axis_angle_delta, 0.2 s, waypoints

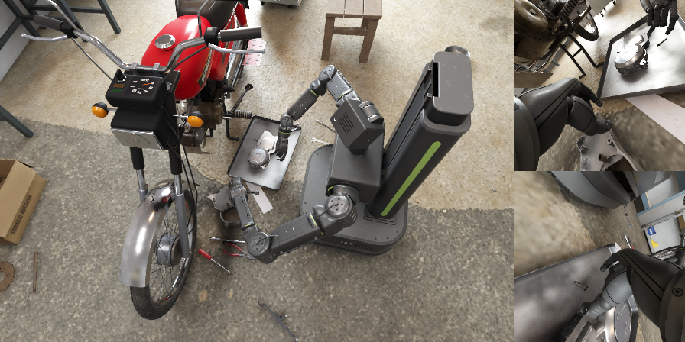R 380 -228 51, 29 8 -95, -28 96 0, 43, tips 13 -1 103, 13 74 100, 5 36 62, -8 34 55, -18 33 50. L 521 38 123, 5 -9 -99, -47 87 -10, 18, tips 13 -18 104, 13 -60 105, 5 -37 62, -8 -34 56, -18 -32 49. Base. Camera 175 650 1551, 18 -44 -88, -97 -24 -7

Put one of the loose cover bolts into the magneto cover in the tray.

right gripper: 3.0; thumb: 0.0 1.1 -1.2; index: 0.1 -0.8 -0.8; middle: 0.0 0.0 -0.1; ring: 0.0 0.0 0.0; little: 0.0 0.0 -0.1
left position: 0.0 0.0 0.0; thumb: 0.0 0.1 0.0; index: 0.0 0.0 0.0; middle: 0.0 0.0 -0.1; ring: 0.0 0.0 -0.1; little: 0.0 0.0 0.0
base: 0.0 0.0 0.0
